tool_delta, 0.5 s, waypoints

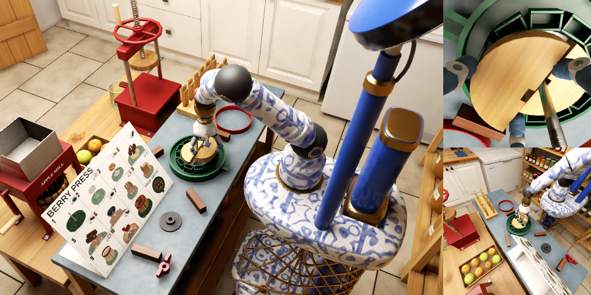R -48 1067 976, -1 100 2, -92 -2 39, 75, tips 0 -49 146, 38 22 147, -38 22 146. Base. Camera 1164, 1 74 67, 100 -1 0

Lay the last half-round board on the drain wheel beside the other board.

R499513521481502500485t500508499i498495499m503495499 B501501500
